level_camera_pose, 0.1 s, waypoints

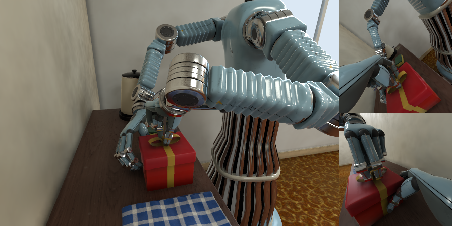R -66 328 496, 57 74 -35, -52 0 -85, 72, tips 16 45 128, 25 134 128, 6 133 127, -11 134 122, -27 137 106. L -11 252 471, -11 99 -2, 23 0 -97, 10, tips 16 -73 126, 26 -99 127, 7 -99 127, -10 -65 57, -22 -63 51. Camera 1112, 0 36 93, 100 0 0
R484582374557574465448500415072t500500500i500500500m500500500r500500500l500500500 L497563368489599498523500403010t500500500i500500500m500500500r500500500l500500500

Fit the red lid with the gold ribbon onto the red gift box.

R484582374557574465447500415071t500501500i500499500 L497565368490599498523500403000t501492497i499504499m499505499l501501500
